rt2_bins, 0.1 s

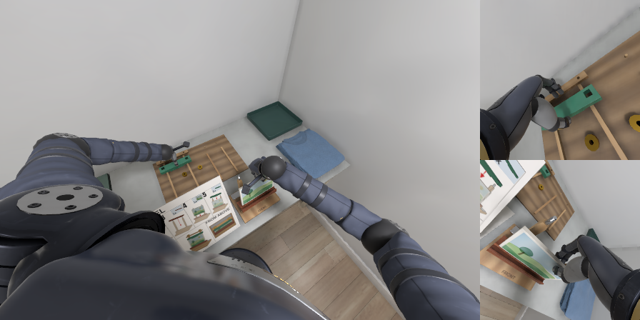R 456 67 984, 13 -29 -95, 55 82 -17, 3, tips 16 37 124, 24 55 126, 6 55 125, -10 43 56, -22 42 51. L 458 560 850, 0 0 -100, -60 -80 0, 52, tips 15 -14 124, 24 -80 125, 6 -80 125, -10 -40 66, -21 -39 60. Base. Head 22 55. Camera 117 27 1586, 53 22 -82, 38 -93 0

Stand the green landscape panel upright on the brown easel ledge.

0 129 129 127 129 127 128 255 128 128 128 128 128 128 128 128 128 128 128 128 128 128 128 128 128 128 128 128 128 116 128 128 128 128 128 128 128 128 128 128 128 128 128 128 128 128 128 128 128 128
